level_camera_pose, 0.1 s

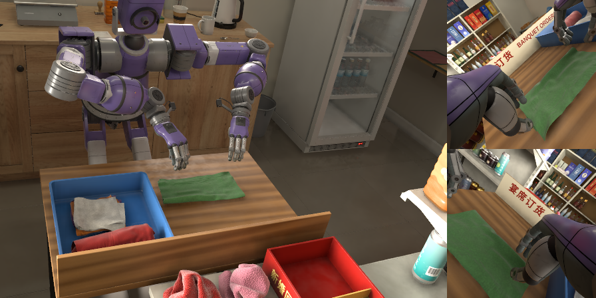R -15 838 1251, 19 96 -19, 64 -27 -72, 28, tips 15 25 124, 21 68 125, 4 68 126, -13 69 122. L 162 845 1354, 0 96 -28, 0 28 96, 28, tips 15 -25 124, 21 -68 125, 4 -68 125, -13 -69 122. Base. Camera 927, 8 52 85, 99 -16 0
R496710563519596481564473428028t500500500i500500500m500500500r500500500 L541711588500596472500528596028t500500500i500500500m500500500r500500500 B500500500

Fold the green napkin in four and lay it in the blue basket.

R503709561517597484576477439028 L541711588499597475514525596028m501500500r500501500
